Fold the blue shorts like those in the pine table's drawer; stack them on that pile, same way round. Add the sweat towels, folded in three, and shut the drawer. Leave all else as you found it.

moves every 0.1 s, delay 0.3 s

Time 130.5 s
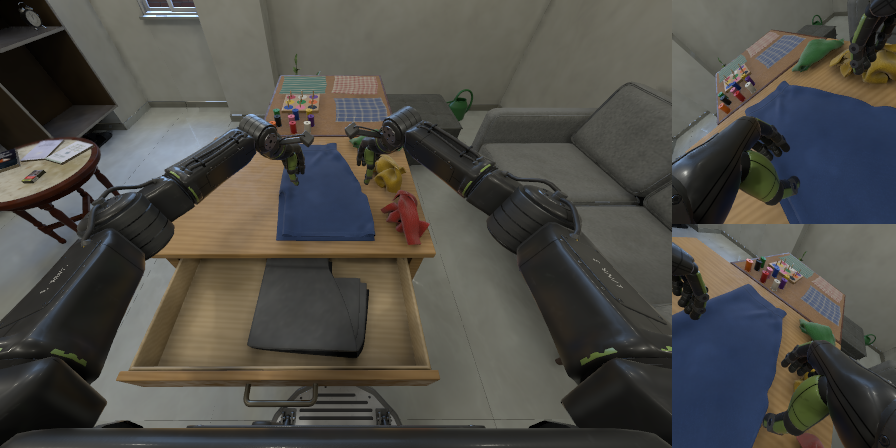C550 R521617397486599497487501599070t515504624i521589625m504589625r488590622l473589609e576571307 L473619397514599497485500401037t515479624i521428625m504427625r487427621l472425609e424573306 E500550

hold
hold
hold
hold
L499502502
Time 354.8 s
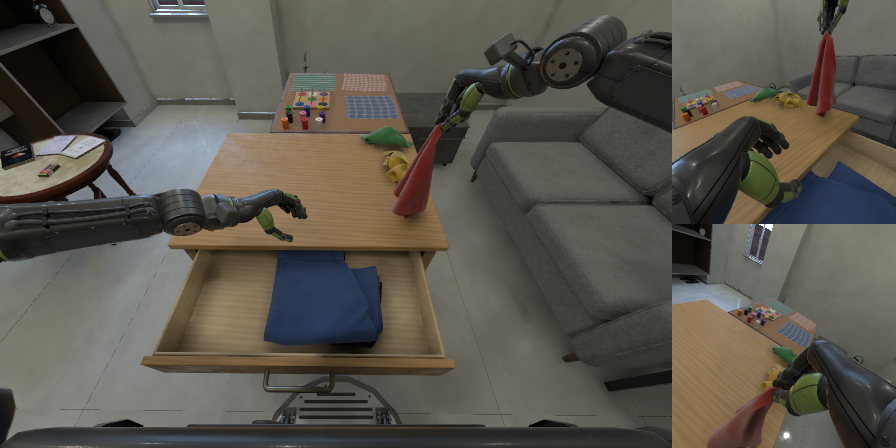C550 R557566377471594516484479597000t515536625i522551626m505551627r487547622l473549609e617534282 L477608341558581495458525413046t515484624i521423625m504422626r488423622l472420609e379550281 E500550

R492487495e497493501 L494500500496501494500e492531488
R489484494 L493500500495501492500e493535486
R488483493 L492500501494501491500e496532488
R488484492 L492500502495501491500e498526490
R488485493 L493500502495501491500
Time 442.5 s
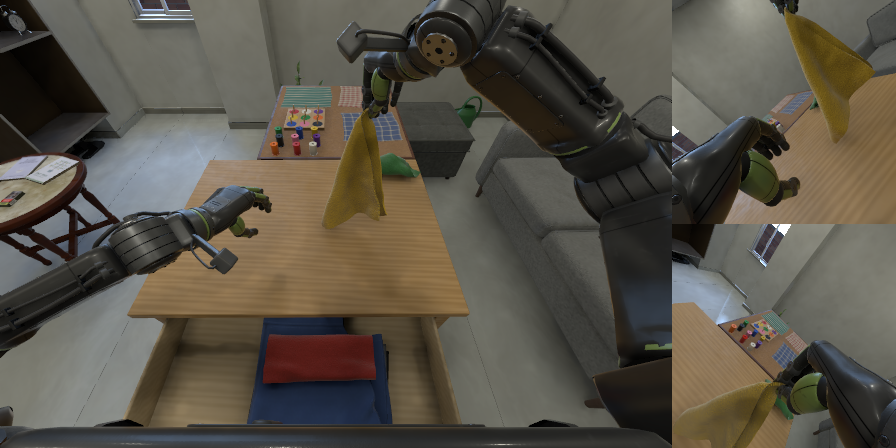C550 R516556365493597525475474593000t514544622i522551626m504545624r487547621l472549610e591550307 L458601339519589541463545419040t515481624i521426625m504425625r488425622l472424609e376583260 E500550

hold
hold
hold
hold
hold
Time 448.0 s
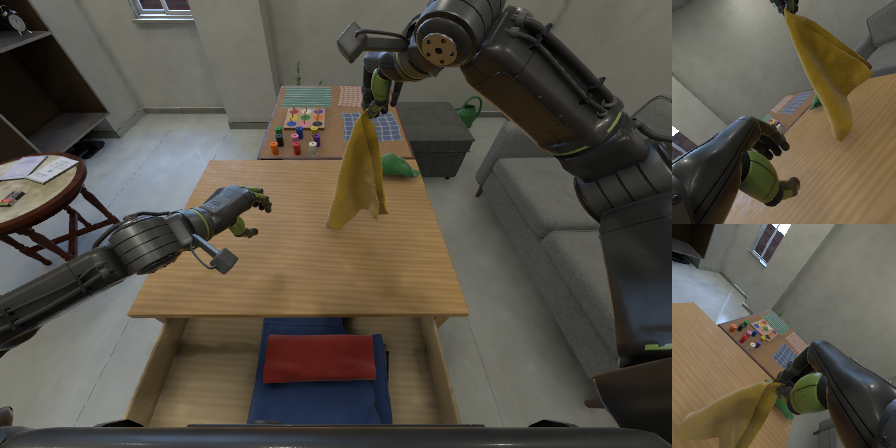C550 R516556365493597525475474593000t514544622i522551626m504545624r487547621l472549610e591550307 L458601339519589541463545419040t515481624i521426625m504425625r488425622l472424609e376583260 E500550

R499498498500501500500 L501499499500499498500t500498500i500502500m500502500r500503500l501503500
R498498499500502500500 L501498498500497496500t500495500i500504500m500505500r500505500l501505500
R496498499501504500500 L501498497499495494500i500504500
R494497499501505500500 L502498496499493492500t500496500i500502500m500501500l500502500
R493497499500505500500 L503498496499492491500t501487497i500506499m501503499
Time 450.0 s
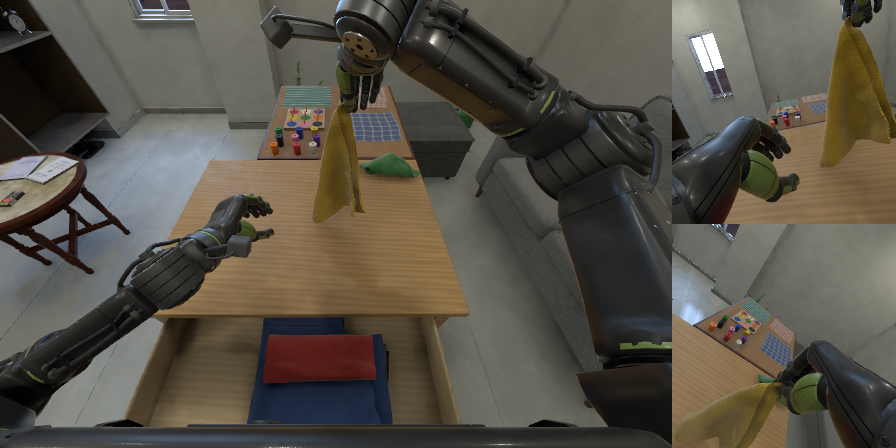C550 R504553366501597526502474596000t514545622i522551626m504545624r487547621l472549610e572543313 L464599336544576549525542413030t515476625i521431626m504430626r488430622l473428609e388604255 E500550

R494499499500505500500 L507498500499492492500
R494498500501505500500e491491500 L507498499499493491500
R494498500501505500500e489489500 L507498499499493491500
R494498499500506500500e488491500 L508498499499492491500
R494498499500506501500e490490499 L508498498498492491500
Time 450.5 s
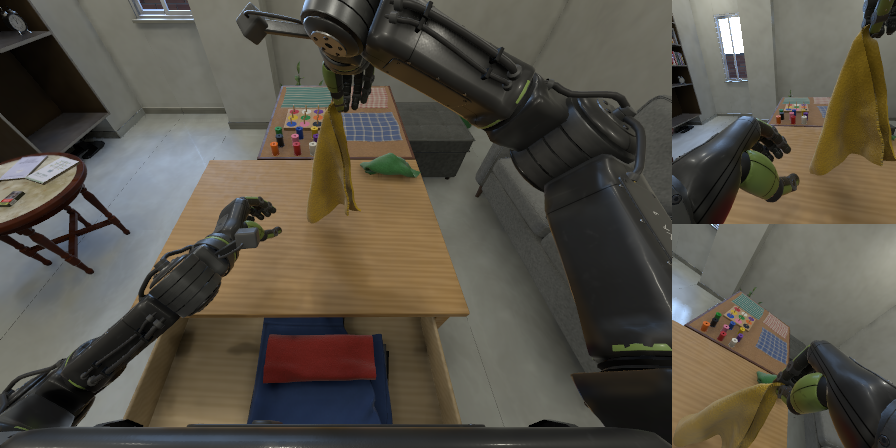C550 R500553366504596526512474596000t514545622i522551626m504545624r487547621l472549610e566539314 L467598337549568554545533417030t515476625i521431626m504430626r488430622l473428609e398613255 E500550

R494498499500505501500e490490499 L508498499498492491500
R494498499500505500500e489491499 L509498499499493491500
R493499500500505500500e487491499 L510498500499493491500
R493499500500505500500e488491498 L509498500499492491500
R494498499500505500500e488491498 L509498500499492491500
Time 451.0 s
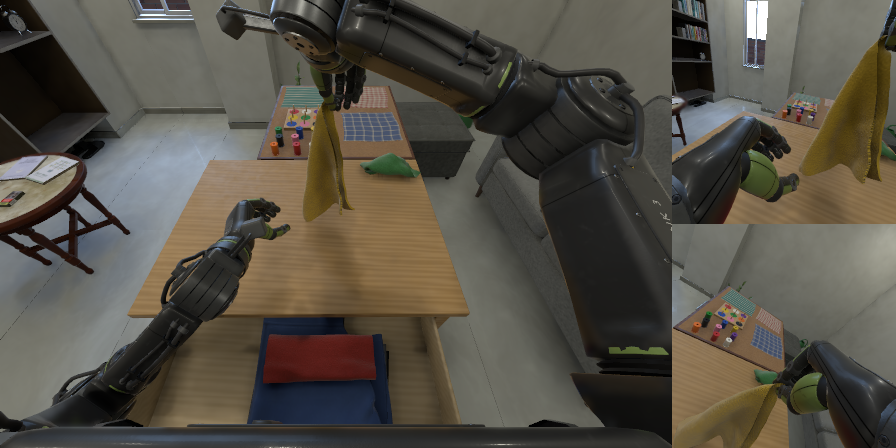C550 R497553366506596526521474594000t514545622i522551626m504545624r487547621l472549610e560534314 L470598337552562559561523424030t515476625i521431626m504430626r488430622l473428609e410621255 E500550

R494498499500506500500e487492498 L510499500499492491500
R494498499500506500500e486492498 L510498500499492492500
R494499500500505500500e488492497 L509498500499493492500
R495499500500504500500e491492497 L508498500499494493500
R497499499500503500500e493492497 L507499500499496495500
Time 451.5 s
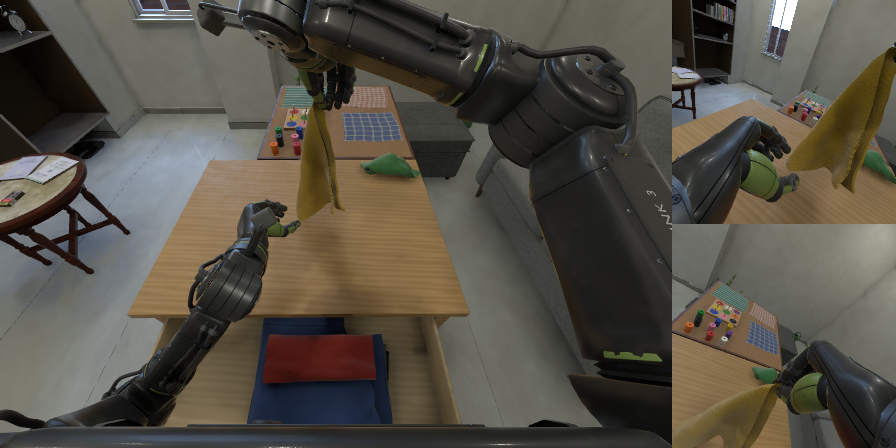C550 R493553367509597525530474592000t514545622i522551626m504545624r487547621l472549610e553530313 L475597337552554566574509433030t515476625i521431626m504430626r488430622l473428609e424626256 E500550

R498498499e496493497 L505499500499497497500
R499499499500501501500 L503499500500498498500
hold
hold
hold
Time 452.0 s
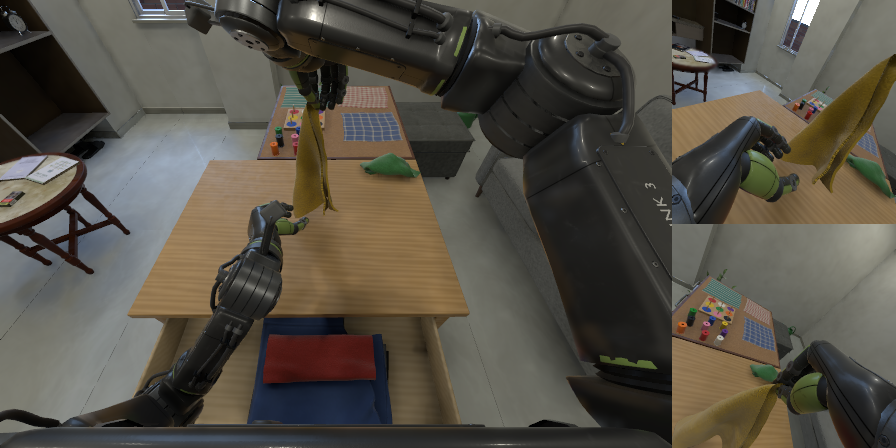C550 R491552367510597524535474590000t514545622i522551626m504545624r487547621l472549610e550526311 L478597338552550569580500440030t515476625i521431626m504430626r488430622l473428609e431628256 E500550

hold
hold
hold
hold
hold
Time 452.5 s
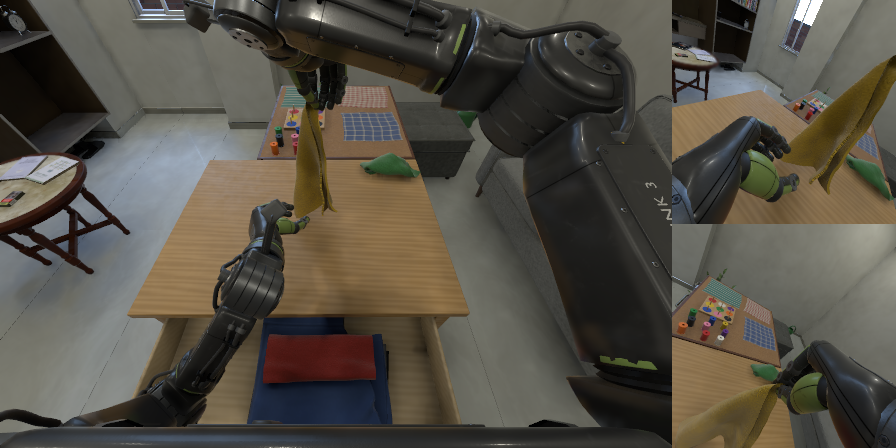C550 R491552367510597524536474590000t514545622i522551626m504545624r487547621l472549610e550526311 L478596338552550570580500440030t515476625i521431626m504430626r488430622l473428609e431628256 E500550

hold
hold
R501498499
hold
hold
hold
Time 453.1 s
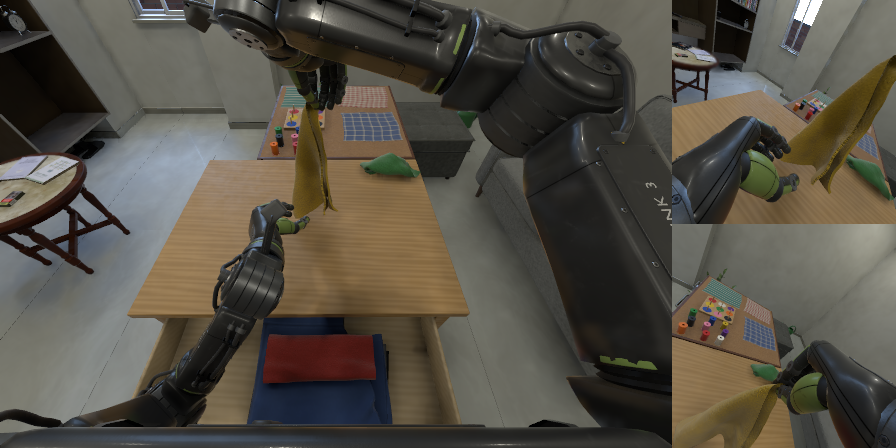C550 R491552367510597524536474590000t514545622i522551626m504545624r487547621l472549610e550526311 L478596338552550570580500440030t515476625i521431626m504430626r488430622l473428609e431628256 E500550

hold
hold
hold
hold
hold
hold
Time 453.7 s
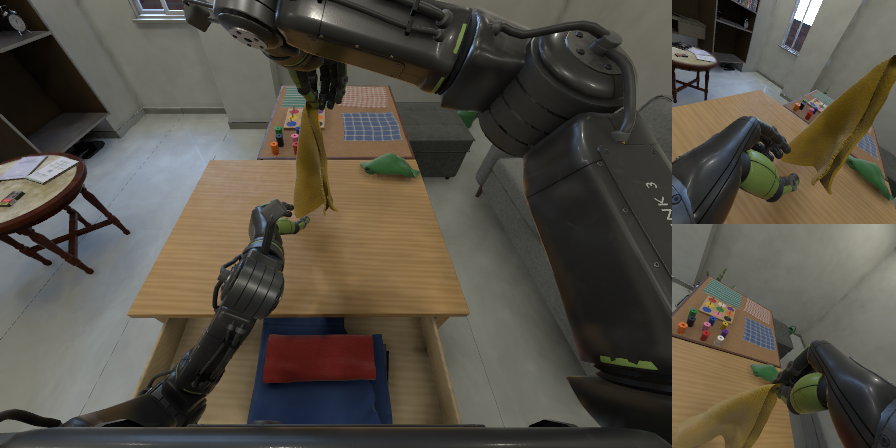C550 R491552367510597524536474590000t514545622i522551626m504545624r487547621l472549610e550526311 L478596338552550570580500440030t515476625i521431626m504430626r488430622l473428609e431628256 E500550

hold
hold
hold
hold
hold
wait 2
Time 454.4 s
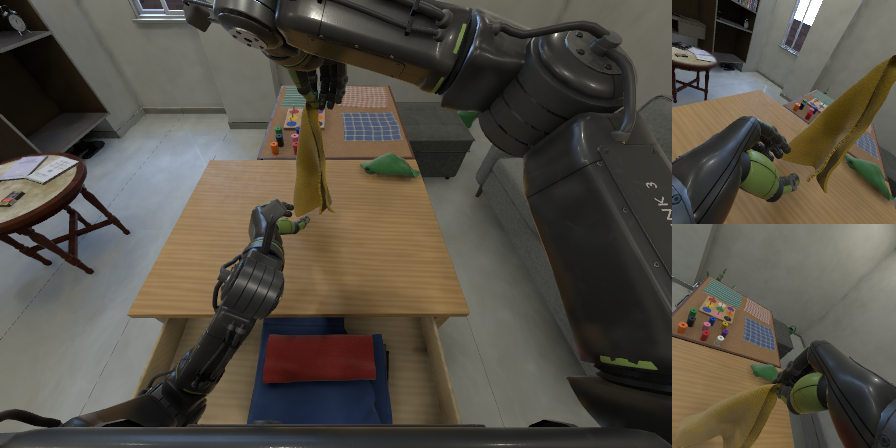C550 R491552367510597524536474590000t514545622i522551626m504545624r487547621l472549610e550526311 L478596338552550570580500440030t515476625i521431626m504430626r488430622l473428609e431628256 E500550

hold
hold
hold
hold
hold
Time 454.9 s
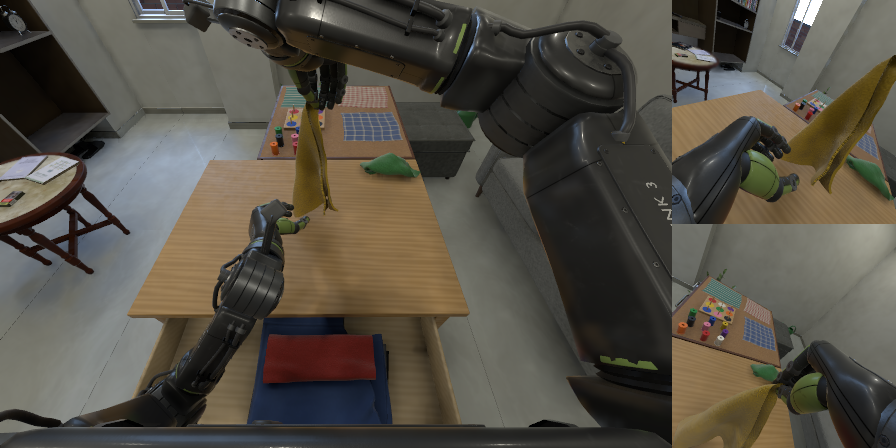C550 R491552367510597524536474590000t514545622i522551626m504545624r487547621l472549610e550526311 L478596338552550570580500440030t515476625i521431626m504430626r488430622l473428609e431628256 E500550

hold
hold
hold
hold
hold
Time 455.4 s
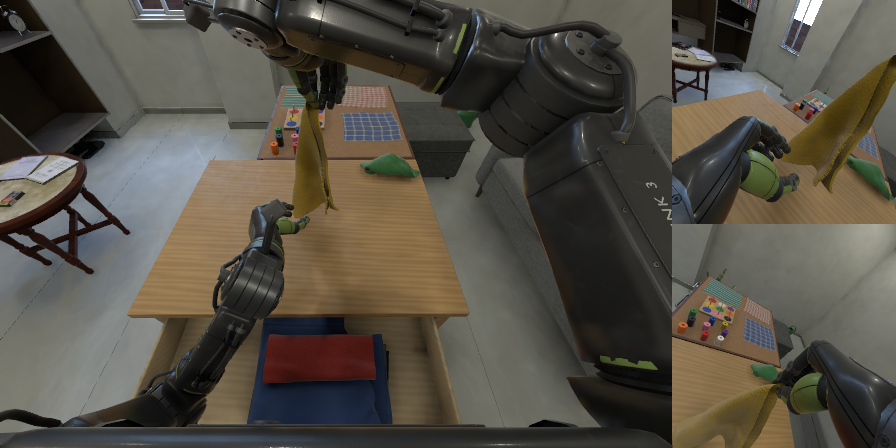C550 R491552367510597524536474590000t514545622i522551626m504545624r487547621l472549610e550526311 L478596338552550570580500440030t515476625i521431626m504430626r488430622l473428609e431628256 E500550

hold
L505500500500498500500e501498506
L510501500500496500500e505497510
L515501502500494500500e512497514
L518502504500492500500e521499513
